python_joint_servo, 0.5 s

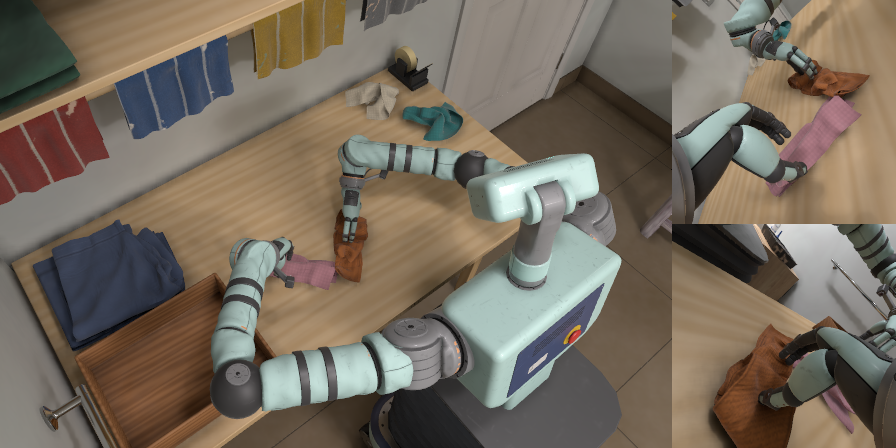R joints 78 17 -53 53 143 -108 -54, 493 48 839, -13 14 -98, -68 71 19, 49, tips 13 9 105, 18 70 105, 3 70 105. L joints 70 92 -66 116 119 -48 -9, 474 266 912, 0 0 -100, -56 83 0, 37, tips 13 -14 104, 18 -64 105, 3 -64 105. Torso joints 194. Base. Camera -114 575 2052, 44 -35 -83, -60 -80 2
right.servo_j([1.355, 0.291, -0.922, 0.929, 2.495, -1.878, -0.946])
right.gripper.move(0.049)
right.move_thumb(0.013, 0.009, 0.105)
right.move_index(0.018, 0.070, 0.105)
right.move_middle(0.003, 0.070, 0.105)
left.servo_j([1.223, 1.605, -1.156, 2.024, 2.083, -0.846, -0.164])
left.gripper.move(0.037)
left.move_thumb(0.013, -0.014, 0.104)
left.move_index(0.018, -0.064, 0.105)
left.move_middle(0.003, -0.064, 0.105)
torso.move(0.194)
base.move(0.000, 0.000, 0.000)

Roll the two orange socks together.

right.servo_j([1.372, 0.354, -0.915, 1.017, 2.466, -1.828, -0.852])
right.gripper.move(0.054)
right.move_thumb(0.013, 0.006, 0.104)
right.move_index(0.018, 0.072, 0.105)
right.move_middle(0.003, 0.072, 0.105)
left.move_index(0.017, -0.064, 0.105)
